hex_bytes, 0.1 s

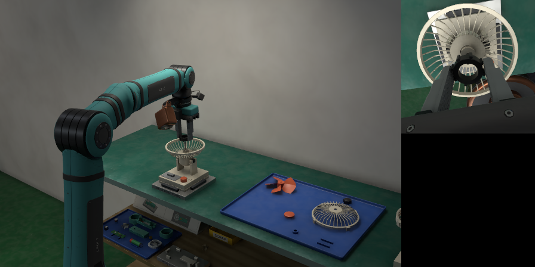R -92 666 1619, 0 100 0, 81 0 -59, 40. Camera 863, -2 38 93, 100 5 0

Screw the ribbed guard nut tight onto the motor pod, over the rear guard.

8047FE83D800800800BA2
